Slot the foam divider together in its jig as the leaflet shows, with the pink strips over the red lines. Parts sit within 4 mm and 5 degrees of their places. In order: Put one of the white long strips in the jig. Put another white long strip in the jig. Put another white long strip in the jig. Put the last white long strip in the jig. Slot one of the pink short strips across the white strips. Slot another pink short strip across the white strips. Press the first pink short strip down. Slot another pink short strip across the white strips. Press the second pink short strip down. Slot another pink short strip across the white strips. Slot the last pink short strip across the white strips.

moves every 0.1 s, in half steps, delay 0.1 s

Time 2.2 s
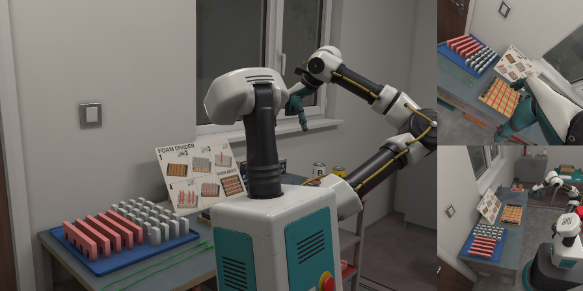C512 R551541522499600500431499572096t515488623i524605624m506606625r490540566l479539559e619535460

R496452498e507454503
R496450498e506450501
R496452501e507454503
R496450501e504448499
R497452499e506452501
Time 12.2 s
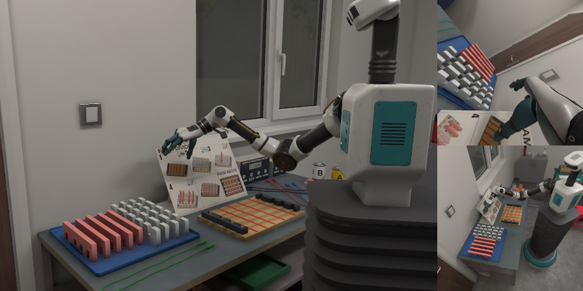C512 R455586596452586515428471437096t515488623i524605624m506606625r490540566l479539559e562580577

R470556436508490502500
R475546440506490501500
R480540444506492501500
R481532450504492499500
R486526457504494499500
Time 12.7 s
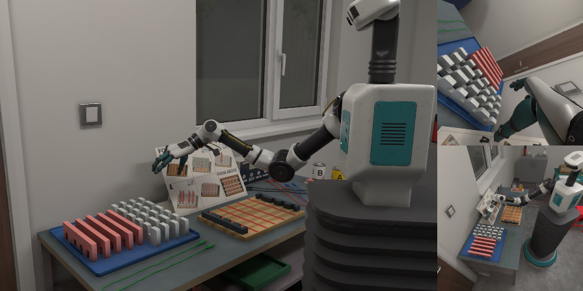C512 R449597583450585516433473431096t515488623i524605624m506606625r490540566l479539559e558585567

R489518464504494499500
R494514473
R497506481
R500502488501498502500
hold
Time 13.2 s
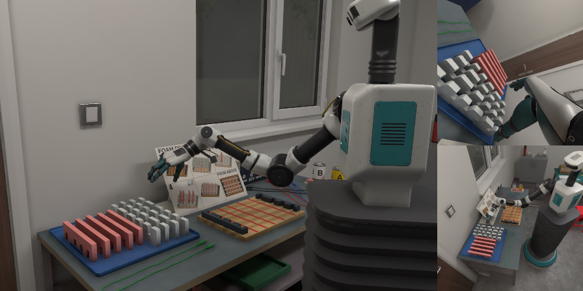C512 R446602576450585516435475428096t515488623i524605624m506606625r490540566l479539559e555587561

hold
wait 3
R503492498
R504490495
hold
R502496496
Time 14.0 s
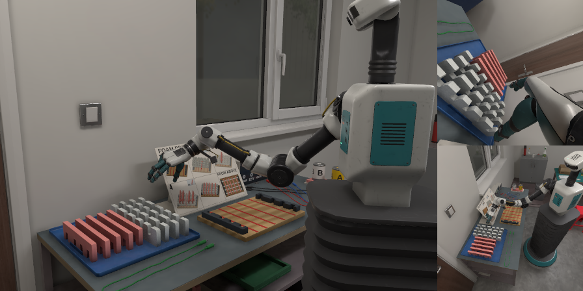C512 R446601576449585516436475428096t515488623i524605624m506606625r490540566l479539559e556588561

hold
hold
R499504498t500503501i500496501m500496500
R497514499t500512501i500485501m500488500
R497520499m500488500
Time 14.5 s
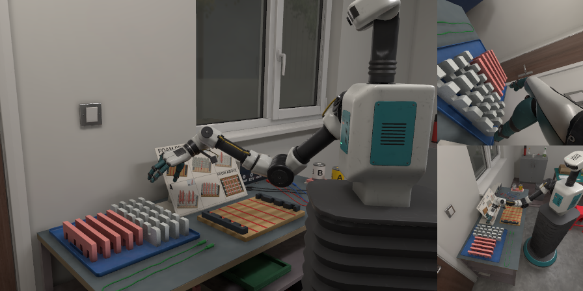C512 R446602576450585516436475427096t515488623i524604625m506606625r490540566l479539559e555588561

R497522499t500513500i500489500m500488500
R497522499t500511500i500489500m500488500
R496522498t500513500i500488500m500488500
R496520498t500514500i500489500m500488500
R496520498t500512500i500488500m500488500
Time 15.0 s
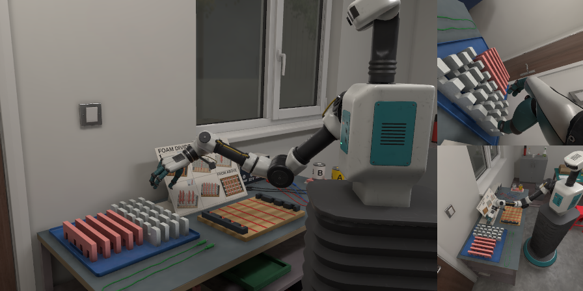C512 R445608577450585516436475427057t515510624i524581626m506584625r490540566l479539559e555588559

R497520499t500510500i500488500m500488500
R497522499t500509500i500494500m500488500
R497522499t500508500i500495500m500495500
R496520498t500503500m500496500
R494520499t500503500
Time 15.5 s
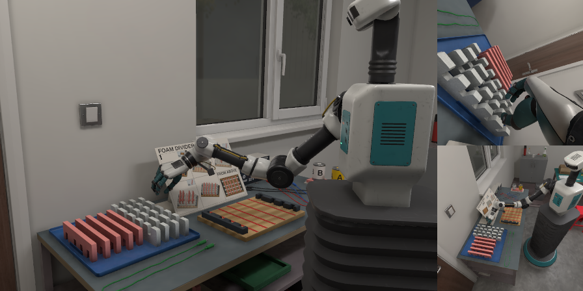C512 R444615577450585516436475427028t515525624i524568626m506568625r490540566l479539559e554588558

R497520499t500505499i500496499m500495499r500500499
R497522499t500501500i500499500m500499500r500500499
R497522499t500501500r500500501
R497522499r500500501
R499518498
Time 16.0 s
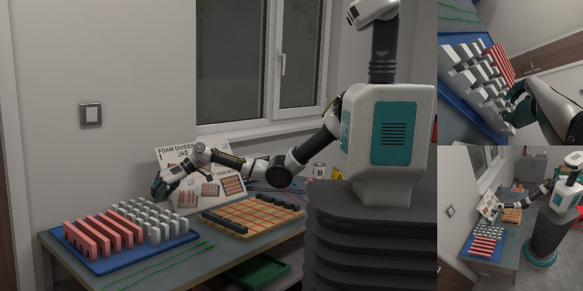C512 R442620577450585516436475427023t515528624i524566626m506566625r490540566l479539559e553588558

R501510497
R501502497
hold
hold
hold
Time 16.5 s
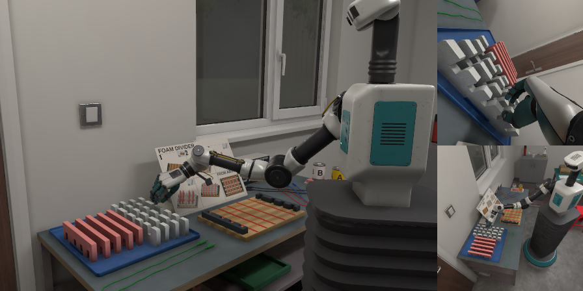C512 R442623577449585516436475427023t515528624i524566626m506566625r490540567l479539559e553587557

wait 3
R502506499
R502518499
R502528499
R502528499498500501500
R504524499
R506518501
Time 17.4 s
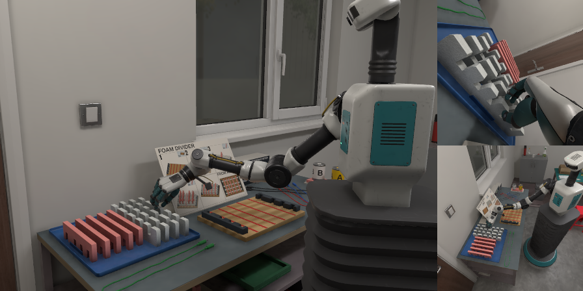C512 R442628578449585516436475427023t515528624i524566626m506566625r490540567l479539559e552587557

R506510501
hold
hold
hold
Rt501506500i497493500m498494500
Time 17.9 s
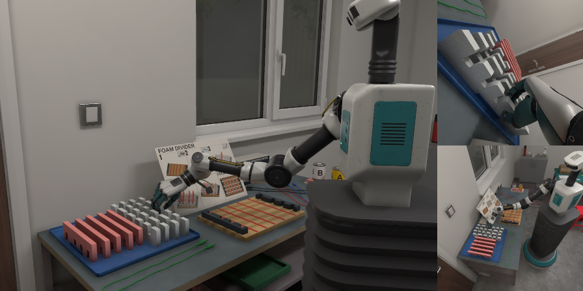C512 R442631578449585515436475428023t515528624i524566626m506566625r490540567l479539559e552587557

hold
hold
Rt500503500
Rt500505500i500497499m500497500
Rt500507499i500497498m500496499
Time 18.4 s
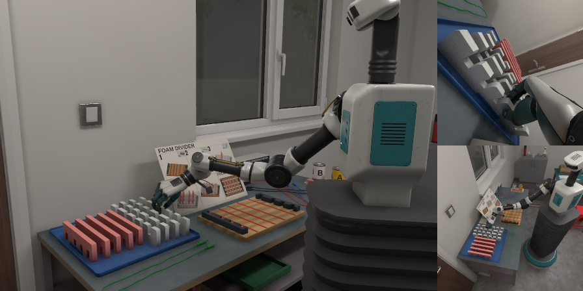C512 R442631578449585515436475428013t516532625i521560626m504561626r490540567l479539559e552587557

Rt500508498
Rt500509497m500496498
Rt500510497i500497499
Ri500496499m500497497
hold
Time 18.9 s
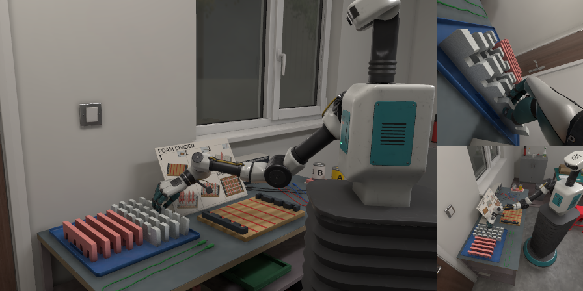C512 R442631578449585515436475428010t515535624i521560625m504559625r490540567l479539559e552587557

hold
R502474496
R506450494
R516420487
R530406476
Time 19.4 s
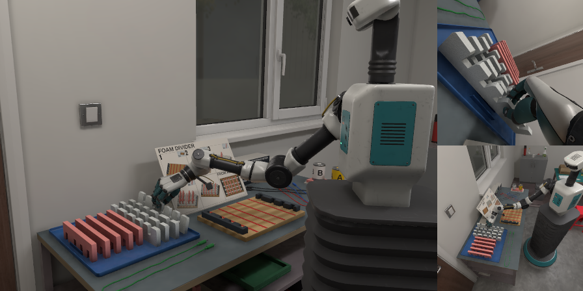C512 R443626578449585515436475428009t515535624i521560625m504559624r490540567l479539559e553588557

R546400460501502497500
R559406452501504497500
R571414448498508497500
R582422453498514497500
R591432464499522496500
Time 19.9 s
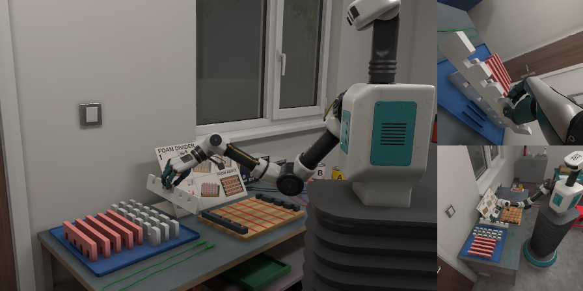C512 R458602567452586518432475431009t515535624i521560625m504559624r490540567l479539559e566596557

R596440475502528496500
R595452488502536496500
R588464502501540497500
R578476513501542497500
R569482521502542496500
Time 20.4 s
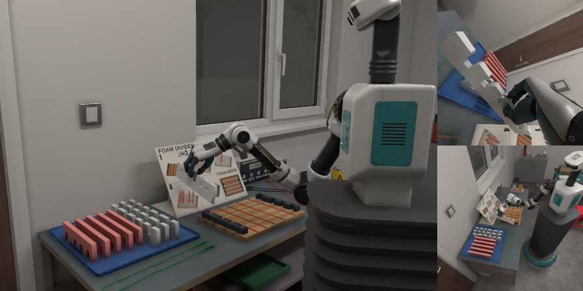C512 R478592566459586530416477451009t515535624i521560625m504559624r490540567l479539559e577602555

R561488527504542495500
R556494530504542495500
R552498535503544498500
R551500538503544498500
R548502540502542496500
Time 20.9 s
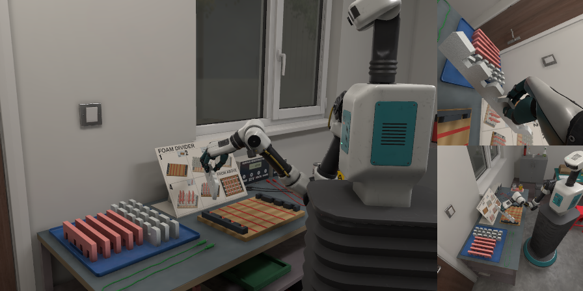C512 R492591574474586543404479482009t515535624i521560625m504559624r490540567l479539559e584606550

R546504541502542496500
R544506545502542496500
R544508545503544498500
R542510546503542498500
R540512546502542496500
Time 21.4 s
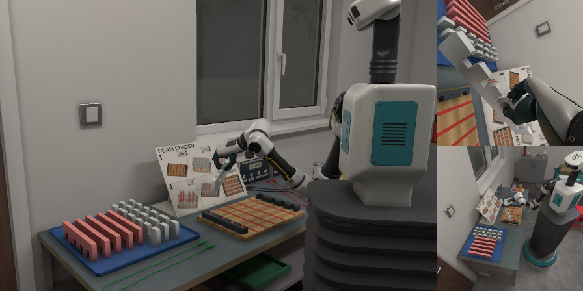C512 R505593586494586550404481520009t515535624i521560625m504559624r490540567l479539559e590607551

R539516548502542496500
R540520550501544497500
R540524550502542499500
R539528551502542499500
R537538550501540497500
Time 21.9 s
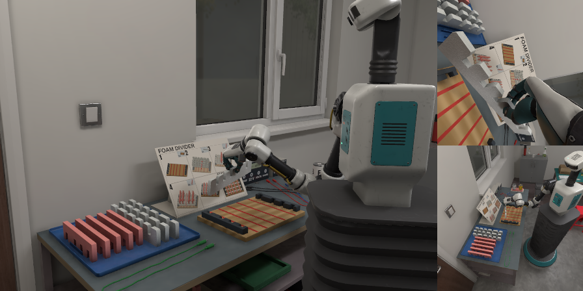C512 R515598598511586550414483549009t515535624i521560625m504559624r490540567l479539559e594605556

R534544545501536497500
R523546531502524499500
R514542517502514499500
R506526506
hold
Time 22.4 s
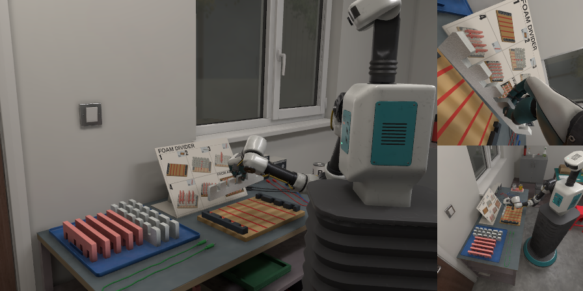C512 R521608606523586546427483566009t515535624i521560625m504559624r490540567l479539559e599604560

hold
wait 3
R496498498
hold
hold
hold
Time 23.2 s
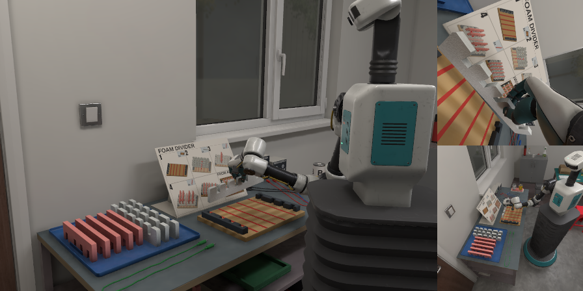C512 R521609606523585546427484566009t515535624i521560625m504559624r490540567l479539559e600604560

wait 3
R499508498498500501500
R499518498
R499528498496500501500
R499530498496498501500
R499530498496498501500
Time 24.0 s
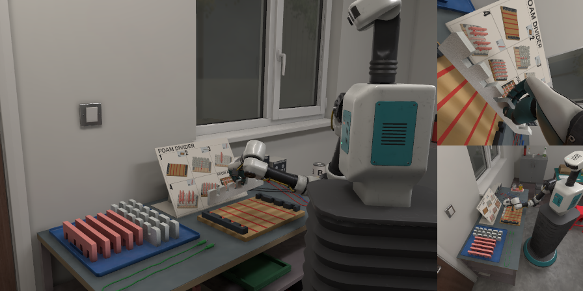C512 R521614606522587544427485567009t515535624i521560625m504559624r490540567l479539559e601604559

R499528498496498501500
R498526497497500499500
R498526497501500497500
R497520495
R496510493
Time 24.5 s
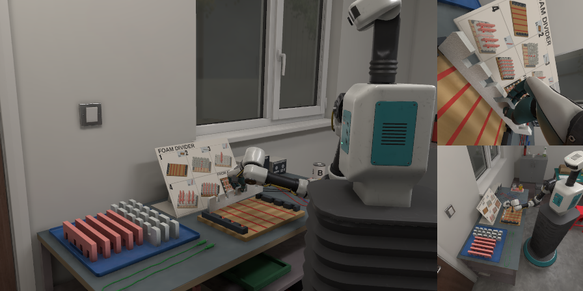C512 R520621606523587543426487566009t515535624i521560625m504559624r490540567l479539559e602605557

R497504495
R498504497
R498506497499500503500
R499510498498500504500
R501514497496500505500
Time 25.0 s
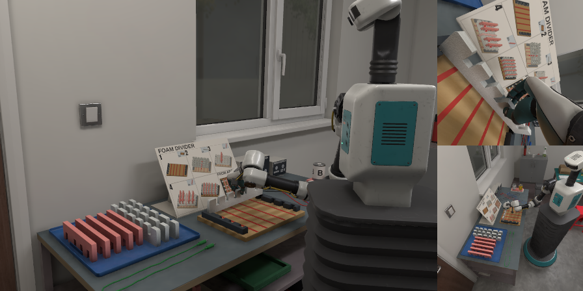C512 R520623606522587543427486567009t514535624i521560625m504559624r490540567l479539559e603605556

R502516499495500503500
R502518499496500505500
R500516500496500505500
R500510500
hold
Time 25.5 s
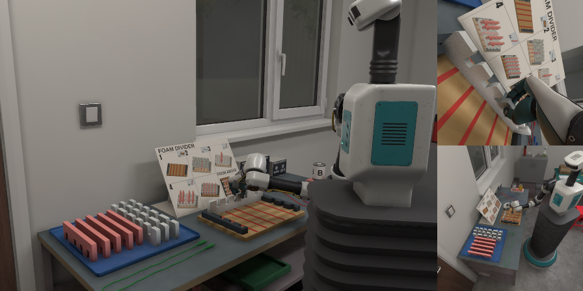C512 R521627606519590540427486567009t514536624i521560625m504559624r490540567l479539559e606605557

hold
hold
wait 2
R501498497
hold
hold
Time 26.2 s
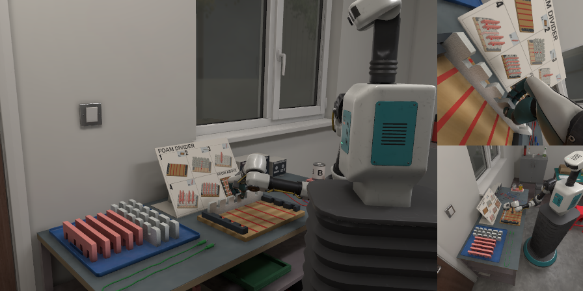C512 R521628606519590540427486567009t514536624i521560625m504559624r490540567l479539559e606605558

Rt499488499i500507499m500508499
Rt498484499
Rt499484498i499507499m501508498
Rt499494500i500504501m500505501
Rt500504501i500501501m500501502
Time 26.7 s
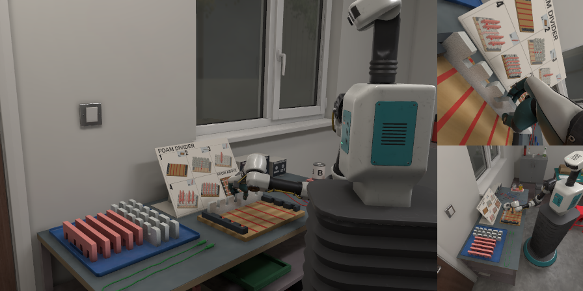C512 R521628606519590540427486567031t513521623i521567624m504567622r490540567l479539559e606605558

Rt501507501i500499501m500498502
Rt501506501m500497502
hold
hold
hold
hold
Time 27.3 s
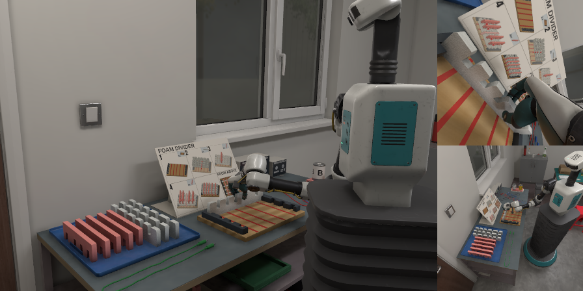C512 R521628606519590540427486567023t514528624i521566625m504566625r490540567l479539559e606605558

R499476498t501500500i503500500m502500500
R495454496500496500500
R475440483500484500500
R454444470499470498500
R439454459497462499500
R435464459497460499500
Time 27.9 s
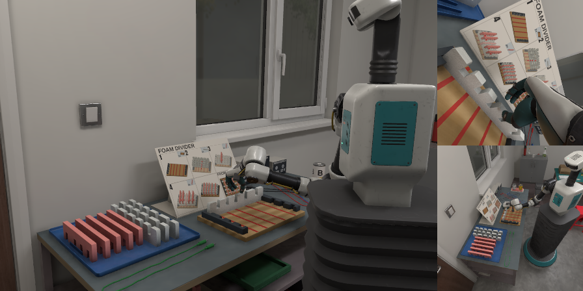C512 R515618603514590542419486557023t514528624i524566625m506566625r490540567l479539559e601605558

R434474457497458499500
R432478459497458499500
R432484459496458501500
R430486460496458501500
R429490461497458502500
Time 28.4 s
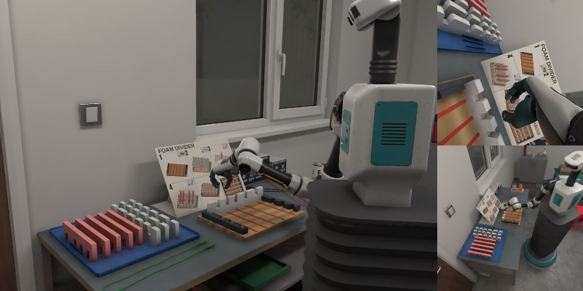C512 R498613593500591542404488527023t514528624i524566625m506566625r490540567l479539559e590605554

R428492459497458502500
R426494460497458502500
R424494461496456501500
R425498463496458501500
R423500462497458502500
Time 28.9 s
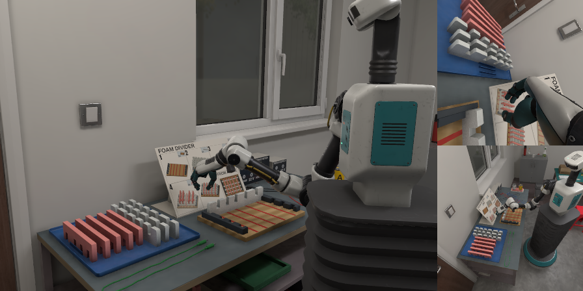C512 R481612585487592538401488496023t514528624i524566625m506566625r490540567l479539559e580604552

R421504461497458502500
R420504462497458502500
R421506463497458502500
R421510463497458502500
R418516463497458502500
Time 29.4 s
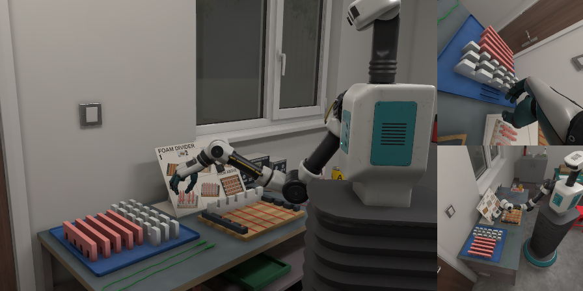C512 R462613576475593528408487462023t514528624i524566625m506566625r490540567l479539559e565599550

R418520463497458502500
R424524468497462502500
R436526472498468501500
R456526481498478501500
R475524488501486502500
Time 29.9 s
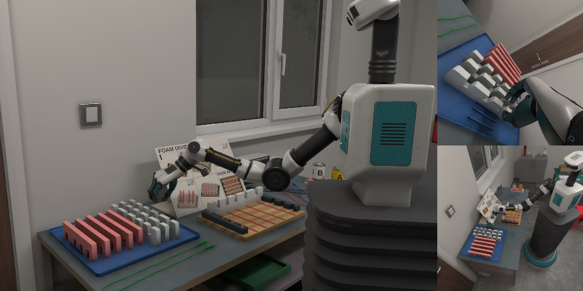C512 R442619568467593516426485435023t514528624i524566625m506566625r490540567l479539559e548587549

R491514494501494502500
R499504496
hold
hold
hold
hold
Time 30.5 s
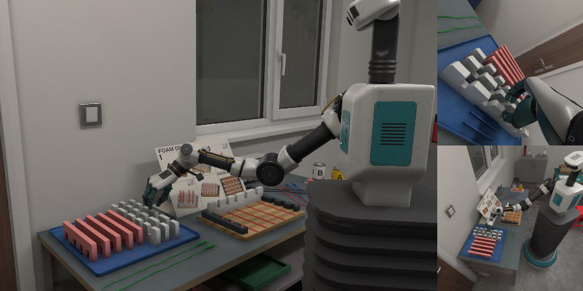C512 R438623566465593514430485430023t514528624i524566625m506566625r490540567l479539559e544583548

R502496496
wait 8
R503502498498500501500
R504510499
R504522499
R502528499
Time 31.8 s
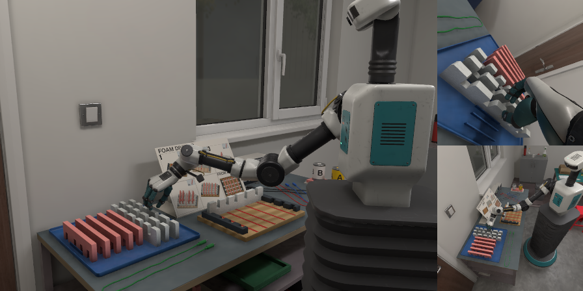C512 R439625566465593514430484430023t514528624i524566625m506566625r490540567l479539559e544584549

R504530499
R506524501
hold
R504502499
hold
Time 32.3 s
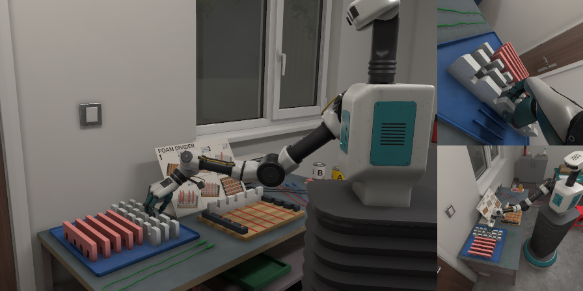C512 R439631566465593514430484430023t514528624i524566625m506566625r490540567l479539559e545584549

hold
Rt501506500i497493500m498494500
hold
hold
Rt501503500
Rt501505500i500497500m500498500
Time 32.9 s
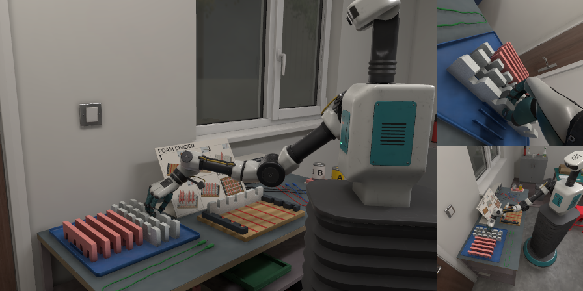C512 R439631567465593514430484430014t515532625i521560625m504561626r490540567l479539559e545584549

Rt501506499m500497499
Rt501508499i501496500m500496499
Rt501508498i501495499m500495498
R502498499t501509497
Ri499496498m501495497
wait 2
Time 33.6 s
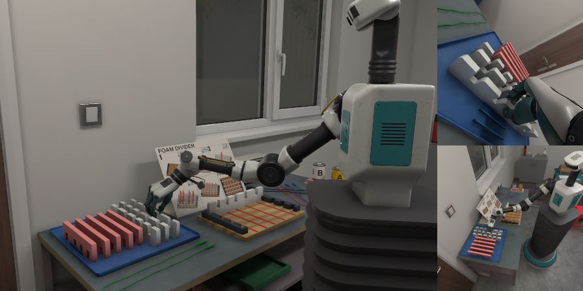C512 R439631567465593514430484430009t516535624i521559625m504559625r490540567l479539559e545584549

hold
R505476497500498500500
R512454497500494500500
R539444498501484502500
R570450497502472499500
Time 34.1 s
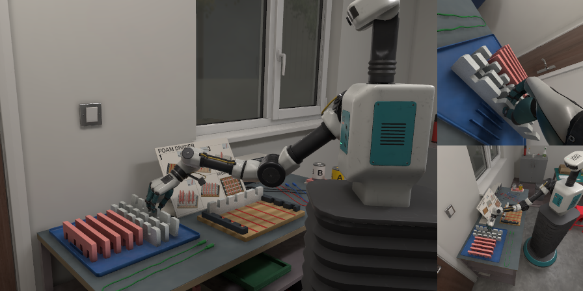C512 R440626566464593513432484429008t516535624i521559625m505558624r490540567l479539559e545584549

R592458497502462499500
R594460498502458499500
R595468499503456501500
R595470499503456501500
R597472501502458499500
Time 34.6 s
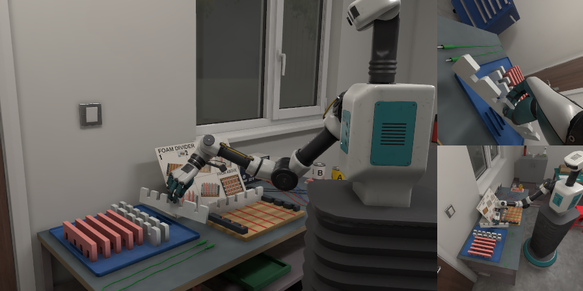C512 R464617566461592503460486409008t516535624i521559625m505558624r490540567l479539559e562591563

R597472501502458499500
R597476506502456499500
R595478507502456499500
R596478511502458499500
R594478512502458499500
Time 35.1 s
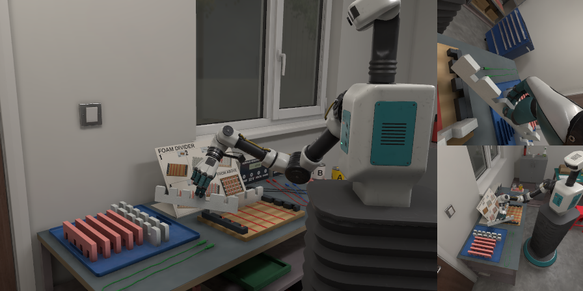C512 R484612567462592493490488401008t516535624i521559625m505558624r490540567l479539559e574589575

R596478516502456499500
R596480518502456499500
R595482521502458499500
R595482524502458499500
R595484528500458500500
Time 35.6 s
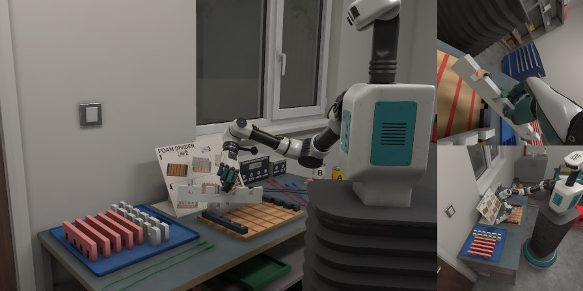C512 R507608572467593482525491404008t516535624i521559625m505558624r490540567l479539559e589578591

R596486533500458500500
R597490539500458500500
R596492540500458500500
R589498540500460500500
R577502538500464500500
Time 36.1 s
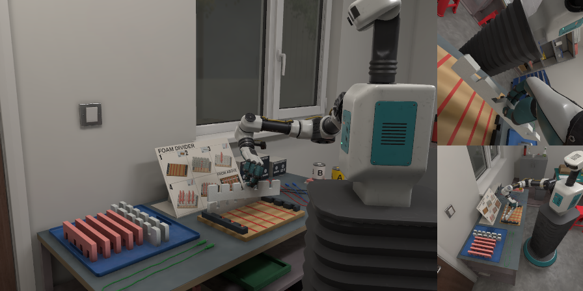C512 R532606581475593472559492420008t516535624i521559625m505558624r490540567l479539559e604553605

R558510529500474500500
R539514520502482499500
R520512508
R509504503
hold
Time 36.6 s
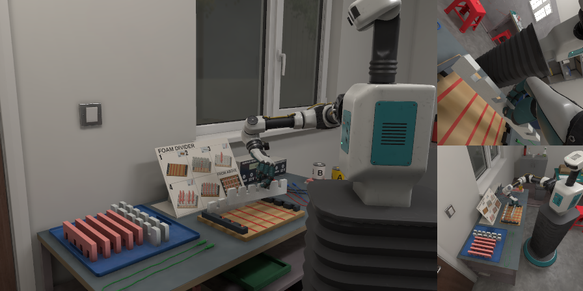C512 R541609586479593469569492429008t516535624i521559625m505558624r490540567l479539559e606544607

hold
hold
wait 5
R498498497
hold
hold
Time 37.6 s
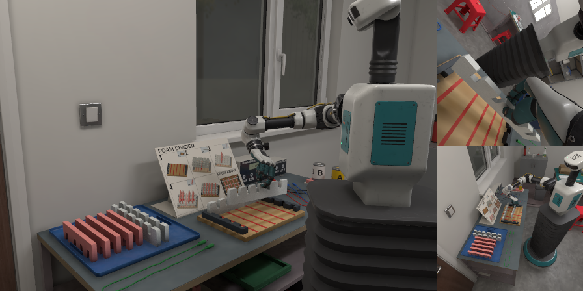C512 R541609586479593469569492428008t516535624i521559625m505558624r490540567l479539559e606544607

hold
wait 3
R502508499500498500500
R500518500500494500500
R499528498500492500500
R499530498502492499500
